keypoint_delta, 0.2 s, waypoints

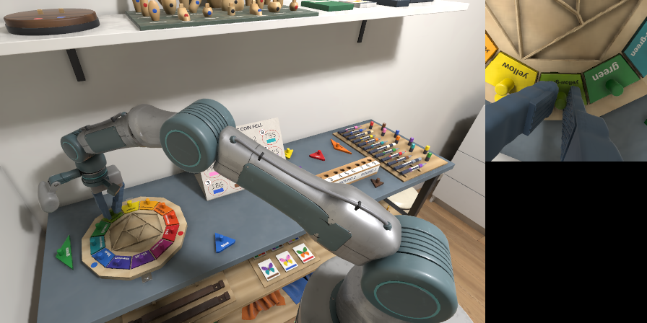R -403 618 568, -2 100 -2, -75 -3 -66, 11. Base. Camera 1467, 0 59 80, 100 -1 0

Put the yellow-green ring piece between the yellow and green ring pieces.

R500502501509500506492499491 B500500500
